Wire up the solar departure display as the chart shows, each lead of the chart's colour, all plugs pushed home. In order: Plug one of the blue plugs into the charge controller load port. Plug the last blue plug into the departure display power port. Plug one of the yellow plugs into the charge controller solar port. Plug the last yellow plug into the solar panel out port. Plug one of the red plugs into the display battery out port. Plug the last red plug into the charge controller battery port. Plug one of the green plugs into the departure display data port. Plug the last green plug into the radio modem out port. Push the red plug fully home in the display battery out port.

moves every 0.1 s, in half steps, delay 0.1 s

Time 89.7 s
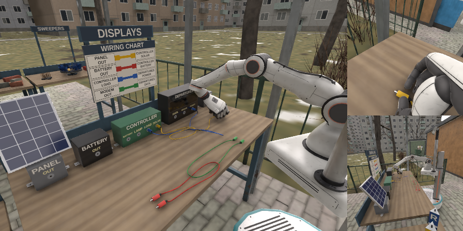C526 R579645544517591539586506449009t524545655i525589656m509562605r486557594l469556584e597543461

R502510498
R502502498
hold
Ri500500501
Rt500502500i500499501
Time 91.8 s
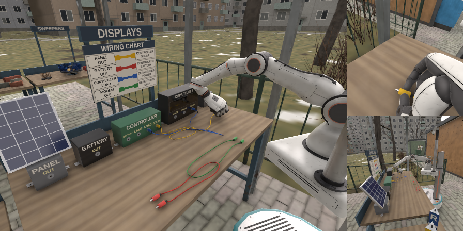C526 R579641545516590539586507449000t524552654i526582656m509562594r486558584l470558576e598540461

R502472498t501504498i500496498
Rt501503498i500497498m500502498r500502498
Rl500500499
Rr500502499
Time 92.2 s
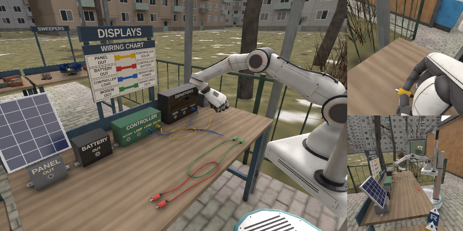C526 R579635545516591539586506449000t525551654i526582656m509563590r486559580l469559573e599537460

Rt501504499i501496499
Rt500504499 B498504500
B495510500
B491518500
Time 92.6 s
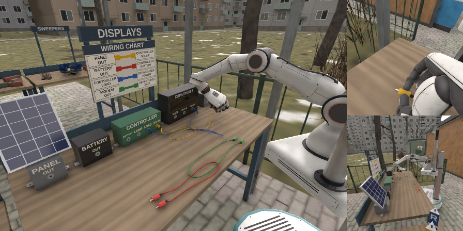C526 R579635545516591539586506449000t525551654i526582657m509564589r486560580l469559572e598537460

B487524500
B484531500
B481537500
B479543501
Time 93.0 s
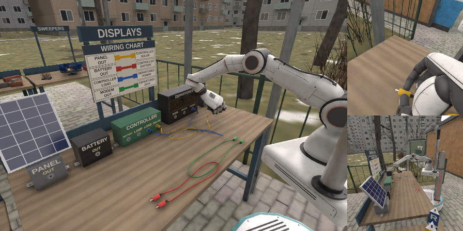C526 R571635537516591539586506449000t524551654i526582657m509564589r486560580l469559572e590537451

B476547501
B473552500
B471556500
B470559501
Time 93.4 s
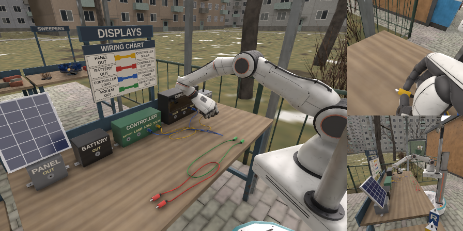C526 R557635523516591539586506449000t524551654i526582657m509564589r486560580l469559572e574537436

B468562501
B468563500
B468564500
B468563501
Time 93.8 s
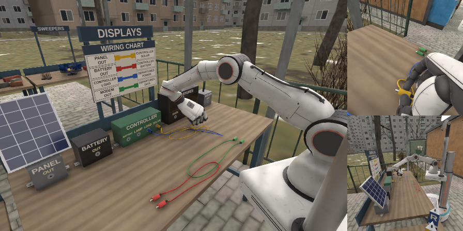C526 R536635502516591539586506450000t524551654i526582657m509564589r486560580l469559572e553537414

B467563501
B468561500
B470558500
B473553501
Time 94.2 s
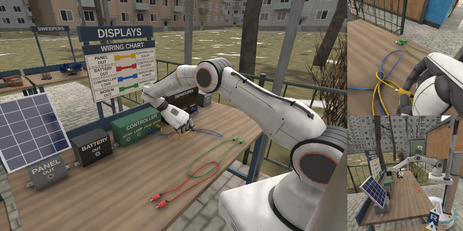C526 R513635480516590539586506450000t524551654i526582657m509564589r486560580l469559572e531537393

B475550501
B477547500
B479541500
B482534500
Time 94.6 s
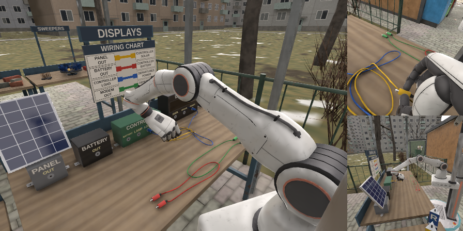C526 R495635462516590539586506450000t524551654i526582657m509564589r486560580l469559572e513537375

Rt502504499i501495497 B485528500
B490521500
B493514501
B496507500
